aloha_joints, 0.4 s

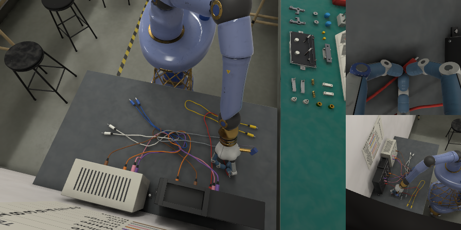R joints -46 58 -11 93 -15 -3 91, 566 369 6, 48 25 -84, 77 -58 27, 7, tips 0 -10 133, 12 7 133, -10 6 133. Torso joints 574. Base. Camera 727 165 809, -39 -7 -92, -22 98 2
[-0.804, 1.019, -0.185, 1.629, -0.265, -0.058, 1.591, 0.05, 0.000, -0.010, 0.133, 0.012, 0.007, 0.133, -0.010, 0.006, 0.133, 0.574, 0.000, 0.000, 0.000]

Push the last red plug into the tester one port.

[-0.803, 1.013, -0.182, 1.633, -0.265, -0.054, 1.589, 0.00, 0.000, -0.005, 0.130, 0.005, 0.003, 0.129, -0.003, 0.002, 0.129, 0.574, 0.000, 0.000, 0.000]
